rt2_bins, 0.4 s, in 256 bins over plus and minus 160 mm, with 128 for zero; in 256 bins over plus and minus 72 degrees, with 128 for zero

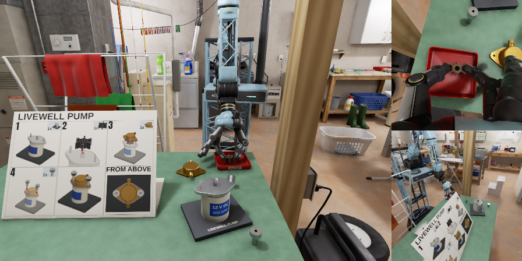R 625 56 919, 56 10 -82, 30 -95 9, 28, tips 0 -27 176, 30 110 168, 0 24 178, -30 113 166. Base. Camera 1400 73 1316, -92 -18 -36, -19 98 -1

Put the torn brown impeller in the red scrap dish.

0 128 128 123 128 128 128 206 128 126 128 128 128 128 128 132 129 128 128 128 128 128 128
